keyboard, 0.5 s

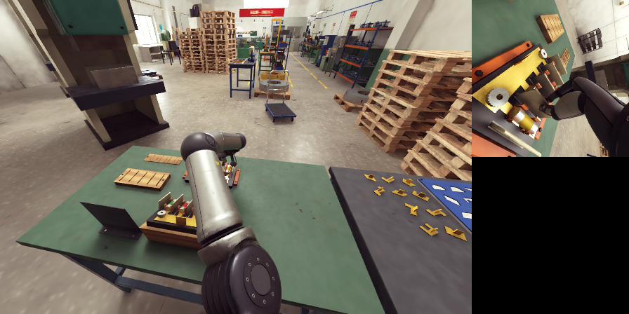R -76 533 620, 7 97 23, -97 0 26, 0, tips 13 32 104, 14 44 105, 6 37 54, -9 35 47. Base. Head -80 38. Camera 1456, 0 62 79, 100 0 0

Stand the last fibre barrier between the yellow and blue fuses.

> d2 f1 w1 k1 j1
